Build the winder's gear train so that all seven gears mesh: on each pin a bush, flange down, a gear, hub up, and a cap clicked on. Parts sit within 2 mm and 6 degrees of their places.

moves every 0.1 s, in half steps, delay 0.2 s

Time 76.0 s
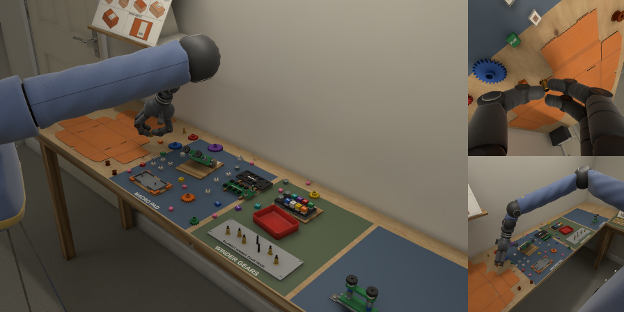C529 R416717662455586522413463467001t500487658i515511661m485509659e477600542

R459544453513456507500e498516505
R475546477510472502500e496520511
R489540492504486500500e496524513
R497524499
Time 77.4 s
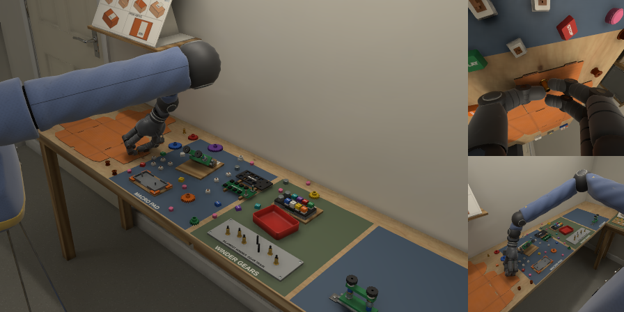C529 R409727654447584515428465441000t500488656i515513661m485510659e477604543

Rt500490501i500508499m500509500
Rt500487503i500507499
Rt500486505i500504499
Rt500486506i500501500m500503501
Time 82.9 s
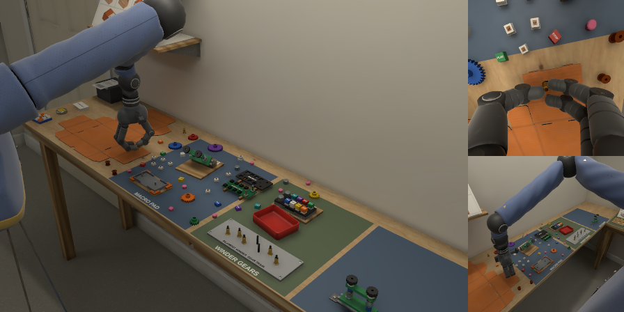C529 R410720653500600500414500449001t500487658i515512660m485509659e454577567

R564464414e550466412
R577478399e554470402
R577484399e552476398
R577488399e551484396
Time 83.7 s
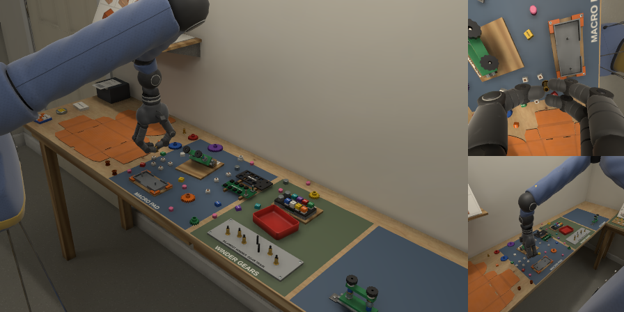C529 R437708618500600501414500450001t500487658i515512660m485509659e473565527

R578494401e527492393
R576496402e522494393
R575498400e519498390
R577498399e514500390
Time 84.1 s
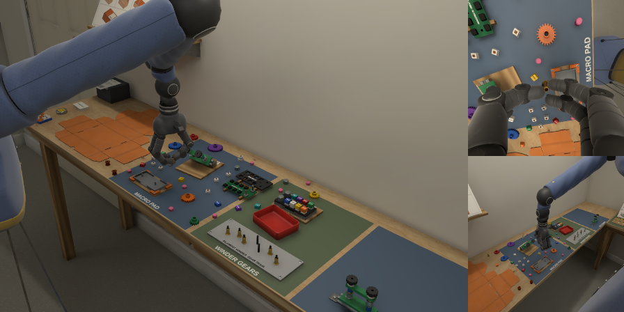C529 R454707596500600501413500450001t500487658i515512660m485509659e479563503

R577498399e509500393
R577500399e505502394
R577500399e502506396
R578500401e499508400
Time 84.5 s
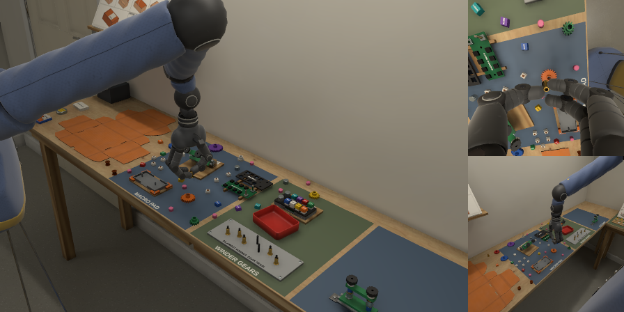C529 R473707572500600501413500450001t500487658i515512660m485509659e481562479

R576502402e496510406
R575504400e492510408
R575506400e489512411
R576506402e488512419
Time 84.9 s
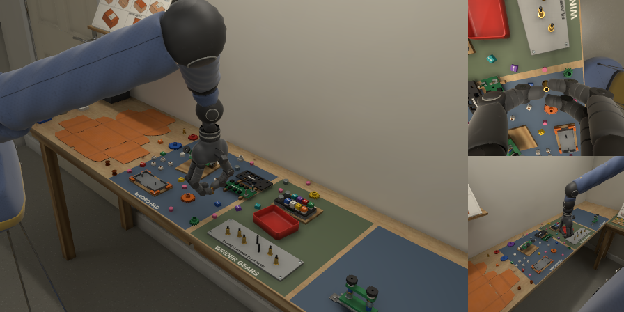C529 R488708553499600501413500450001t500487658i515512660m485509659e479564458

R573508405e493534414
R572510408e500576397
R570516407e503610389
R563520415e500608406
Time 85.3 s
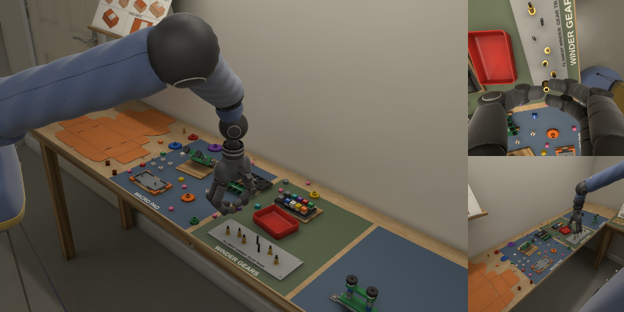C529 R504710532500600501413500450001t500487658i515512660m485509659e477572438

R549524433e496580435
R530528461e499544471
R513530482
R503520496
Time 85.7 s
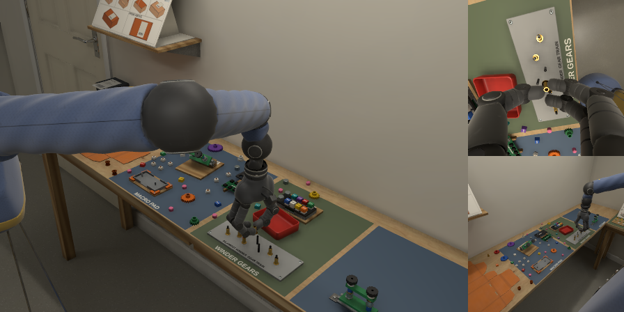C529 R517715516499600501413500450001t500487658i515512660m485509659e477588423

hold
hold
hold
hold
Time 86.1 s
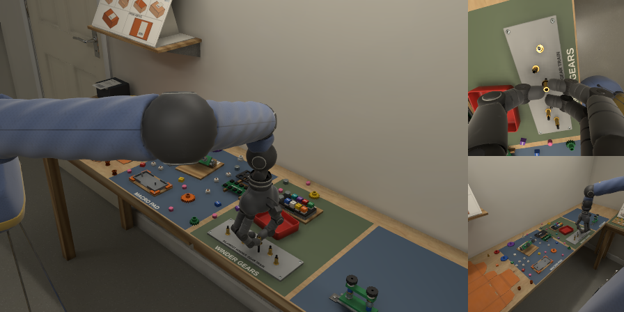C529 R518719514500600500413500450001t500487658i515512660m485509659e477589423

Ri500496498m500499500
R497496504
hold
hold
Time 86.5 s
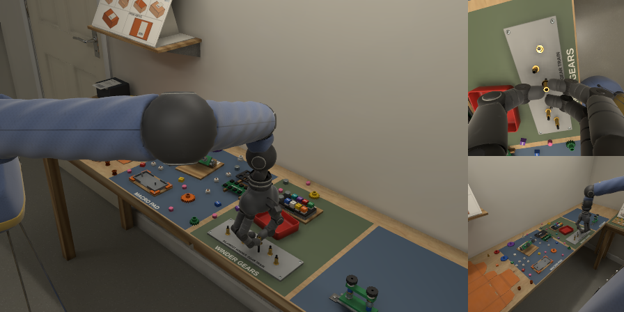C529 R518719515500600500413500450001t500487658i515511660m485509659e477589424

R496496502
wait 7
R497496499
hold
hold
hold
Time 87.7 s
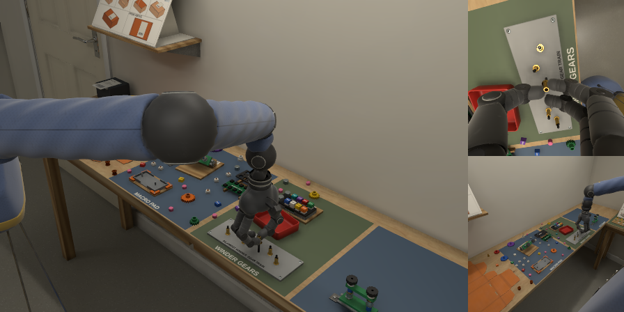C529 R518719515500600500413500450000t500487658i515511660m485508659e477589424

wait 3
R498498501506500513500
R498496501513500522500
R498496501511500517500
R498496501
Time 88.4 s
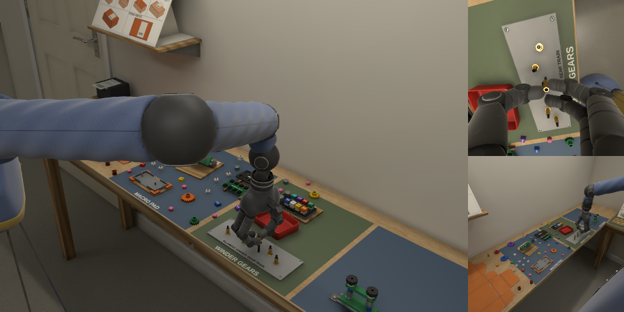C529 R518719515492600504413495450000t500487658i515511660m485508659e477591422

hold
hold
hold
hold
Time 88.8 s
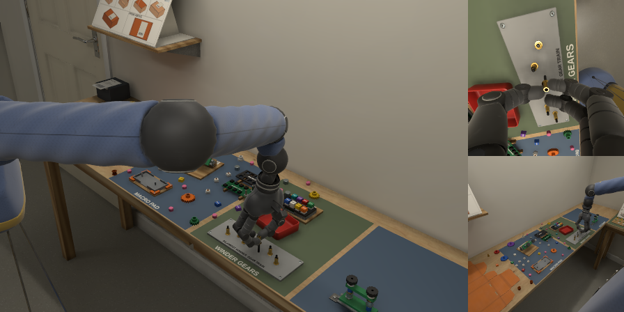C529 R518719515489599506414494450000t500487658i515511660m485508659e477591422

hold
R498498501
R498500501
R497502499
R497504499
hold
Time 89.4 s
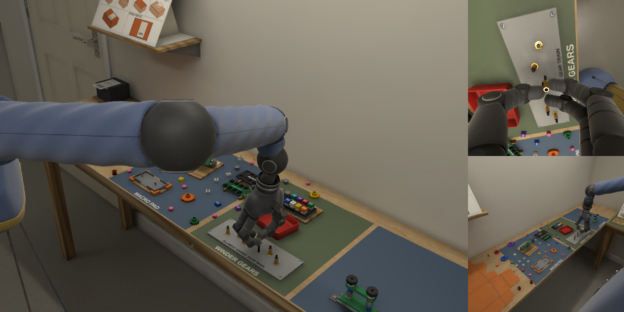C529 R518719515489599506414494450000t500487658i515511660m485508659e477592422

R496502502
R496506502
R498510501
R498514501
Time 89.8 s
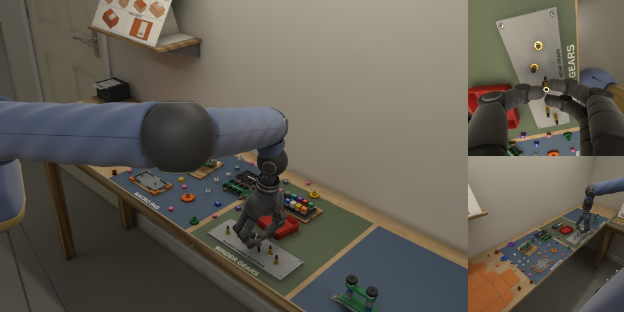C529 R518720515489599506414494450000t500487659i515511660m485508659e477592422

R498516501
R498518501
R497516499e504526500
R496512500e503534492
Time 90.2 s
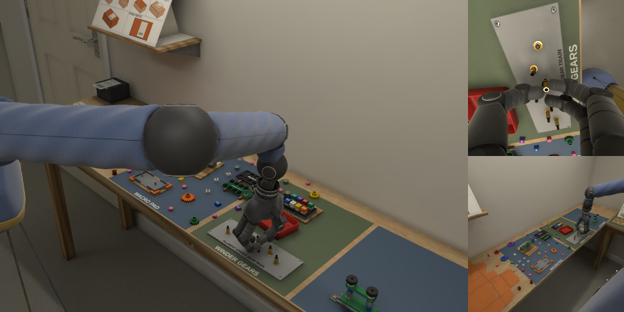C529 R518724515489599506414494450000t500487658i515511660m485508659e478595423

R498508501e502530490
R498504501
hold
hold
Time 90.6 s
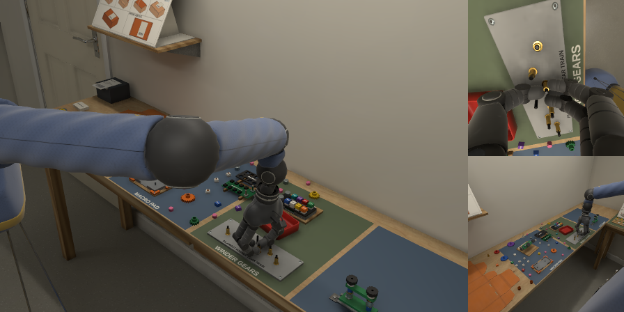C529 R518727515489599506414494450000t500487658i515511660m485508659e478599421

hold
Rt500501500i500498499
Rt500499500i500499500
Rt500498500i500502500m500502500
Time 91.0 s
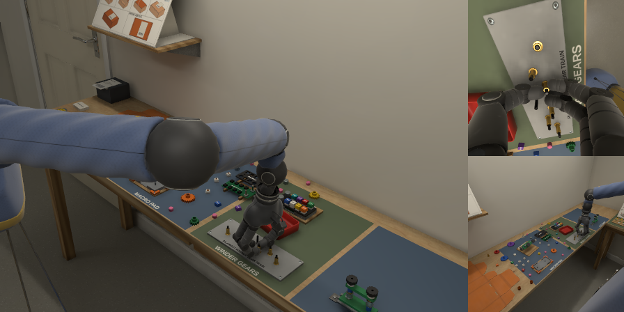C529 R518727515489599506414494450000t500487659i515511660m485508659e478599421

Rt500497500i500503500m500503500
Rt500496500i500505500m500505500
Rt500496500m500505500
Rt500496500
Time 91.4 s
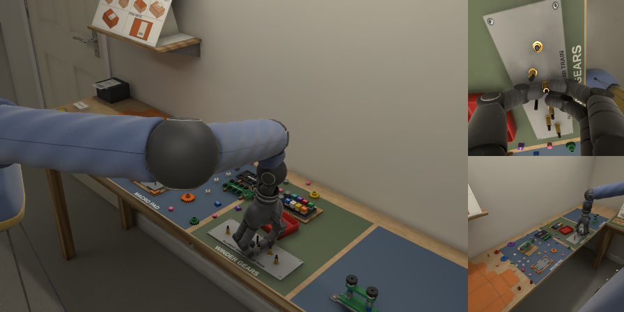C529 R518727515489599506414494450006t500484658i515514660m485511659e478599421

Rt500498500m500504500
Rm500503501
Rt500501500
hold
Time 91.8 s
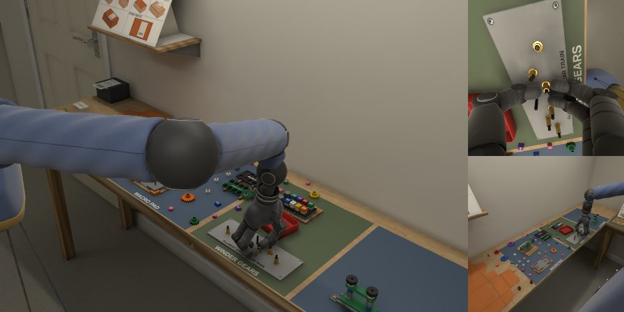C529 R518727515489599506414494450012t500481658i515516660m485515659e478599421

hold
R496482502
R496460502
R498434501t500497500i500504500m500504500
R498412501
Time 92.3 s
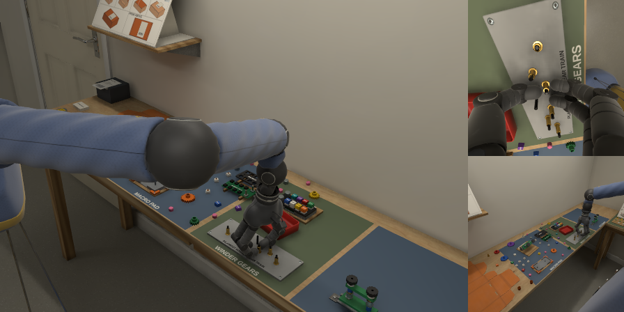C529 R518724515490599506414494450012t500482658i515517660m485516660e478598421

R498394501i500503500e486456489
R498380501e484444495
R493382513501500502500e487448502
R487400531501502502500e494444519
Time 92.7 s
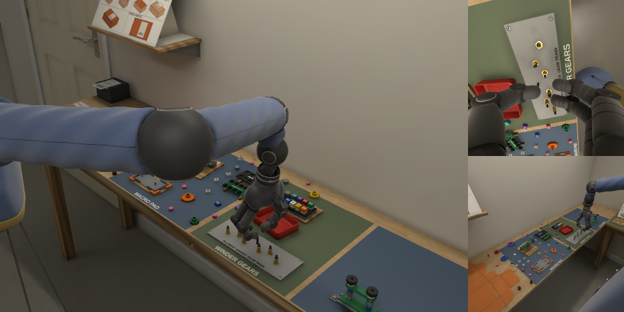C529 R518703515490599507414495450019t500479658i515520660m485520660e474588418

R477434561e505444547
R465468596501502502500e519460569
R456492618502504504500
R452498623504504503500
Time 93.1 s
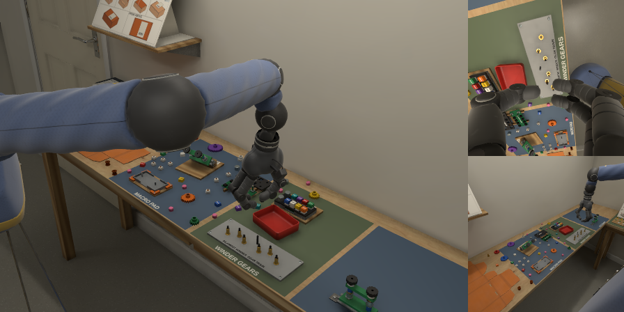C529 R515689524490599508413495451019t500479658i515520660m485520660e475577426

R451500621505504502500
R451498621505506502500e526504579
R451500621505506502500e525504581
R451500621505506502500e523510582
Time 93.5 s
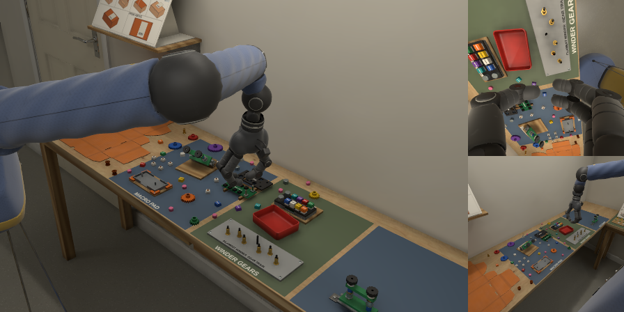C529 R505689549488599510412494453019t500479658i515520660m485520660e481577443

R453504620506506504500e522518581
R452506618506506504500e519518582
R450504619508506503500e516518581
R450504619508506503500e514522582
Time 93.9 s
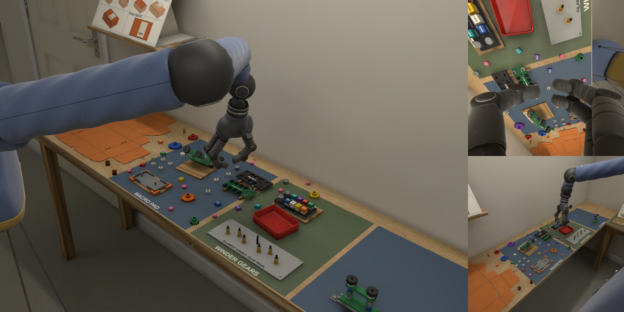C529 R495690575487598513410494457019t500479658i515520660m485520660e485578462

R450504619508508503500e512526583
R450508619508508503500e510530587
R450510619509508504500e507532586
R452512618509508504500e504534585
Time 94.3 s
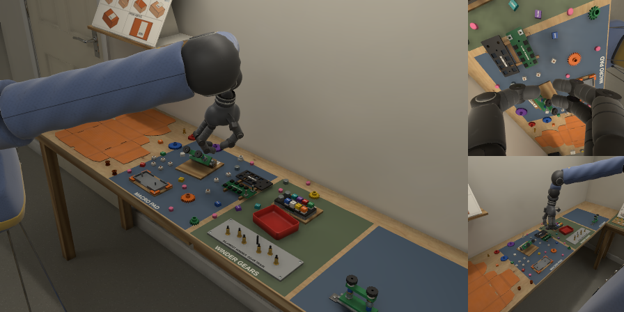C529 R485692600485597518408493462019t500479658i515520660m485520660e487582481

R451512616509510504500e502536584
R449514617509510504500e498536586
R449514617509510504500e495538585
R448518615509510504500e493542584
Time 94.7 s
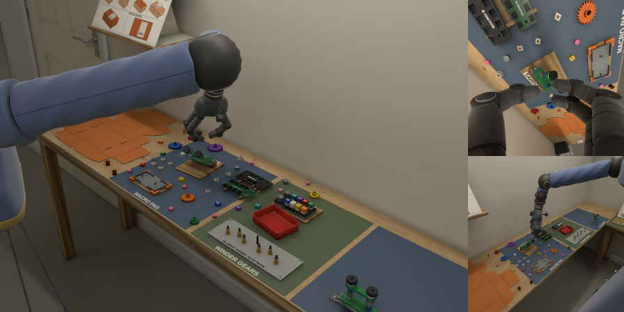C529 R475695625483596524406491467019t500479658i515520660m485520660e487588500

R451518616510512506500e491548580
R451522616512512505500e488552580
R453524615512512505500e486556579
R453526615511514508500e481554579
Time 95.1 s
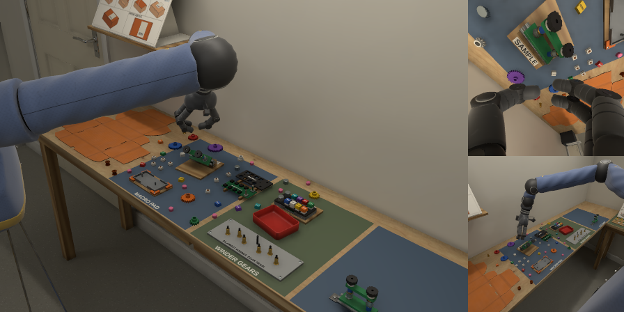C529 R464699650481593530404489474019t500479658i515520660m485520660e485596519

R454530614512514510500
R455534616512514510500
R460540612512516510500
R467544608512518510500
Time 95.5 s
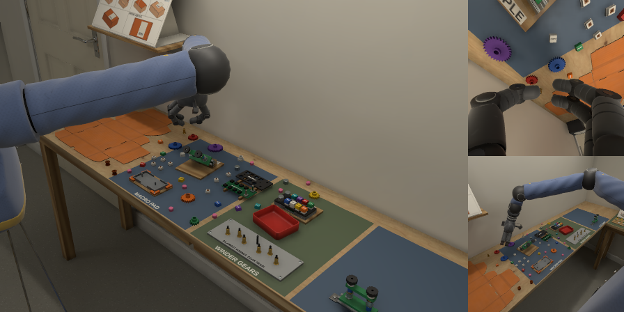C529 R455705675478590538403484482019t500479658i515520660m485520660e480608536

R479548597510518511500e469566563
R494548581504518509500e466556562
R504546556503514505500
R506542530501508502500
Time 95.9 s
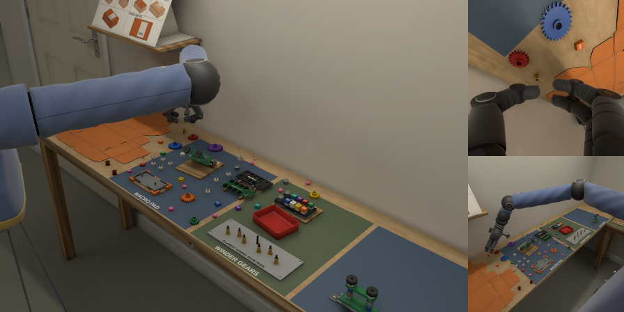C529 R449714697475585546403476492019t500479658i515520660m485520660e473620551

R507532510
R503512501
hold
hold
